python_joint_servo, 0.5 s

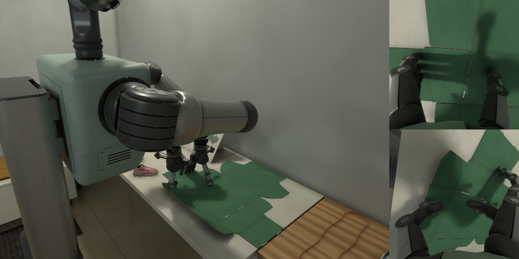R joints 78 -4 -106 97 -71 -28 159, 401 123 75, 23 13 -96, 83 49 27, 41, tips 0 -29 128, 23 101 130, 0 31 130, -23 101 130. L joints 88 20 -127 81 -53 3 -118, 549 160 17, 0 1 -100, 0 -100 -1, 126, tips 0 76 145, 23 -74 147, 0 -74 146, -23 -74 146. Torso joints 813. Base. Camera -161 -653 702, 59 71 -38, 78 -63 2
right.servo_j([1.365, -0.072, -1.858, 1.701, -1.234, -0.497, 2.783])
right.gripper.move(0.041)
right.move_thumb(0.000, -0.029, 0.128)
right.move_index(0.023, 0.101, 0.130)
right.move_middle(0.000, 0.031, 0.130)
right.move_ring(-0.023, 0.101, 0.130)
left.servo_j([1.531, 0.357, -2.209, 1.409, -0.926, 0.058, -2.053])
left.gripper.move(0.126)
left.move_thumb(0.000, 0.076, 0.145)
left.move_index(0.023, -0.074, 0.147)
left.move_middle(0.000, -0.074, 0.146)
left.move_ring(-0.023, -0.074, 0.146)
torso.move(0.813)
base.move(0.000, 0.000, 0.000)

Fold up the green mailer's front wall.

right.servo_j([1.278, -0.018, -1.931, 1.810, -1.216, -0.601, 2.835])
right.gripper.move(0.045)
right.move_thumb(0.000, -0.032, 0.128)
right.move_index(0.023, 0.103, 0.129)
right.move_middle(0.000, 0.031, 0.131)
right.move_ring(-0.023, 0.103, 0.129)
left.servo_j([1.511, 0.338, -2.219, 1.378, -0.924, 0.057, -2.053])
left.gripper.move(0.117)
left.move_thumb(0.000, 0.068, 0.148)
left.move_index(0.023, -0.069, 0.148)
left.move_middle(0.000, -0.070, 0.149)
left.move_ring(-0.023, -0.070, 0.148)
torso.move(0.812)
